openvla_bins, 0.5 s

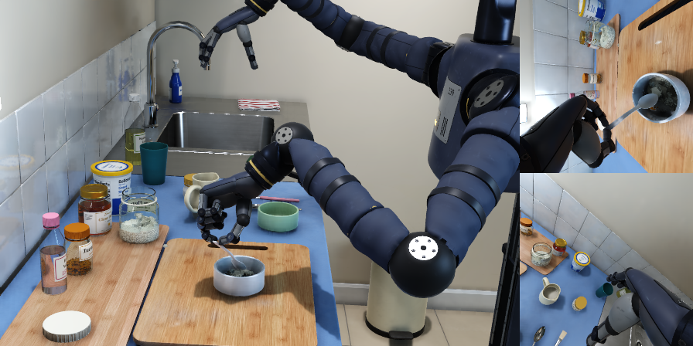R -72 -258 1664, -4 95 31, -100 -5 1, 96, tips 15 -12 123, 21 106 124, 4 106 125, -13 107 122, -28 104 102. L -79 125 1219, -29 92 -27, 82 9 -56, 0, tips 18 -35 107, 19 -55 108, 7 -44 65, -10 -42 58, -22 -41 53. Camera 631, 4 -95 -32

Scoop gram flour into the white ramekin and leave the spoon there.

128 128 128 128 128 128 255 128 128 128 128 128 128 128 128 128 128 128 128 128 128 128 124 161 136 185 141 96 1 128 127 127 128 128 128 128 128 128 128 127 127 129 128 127
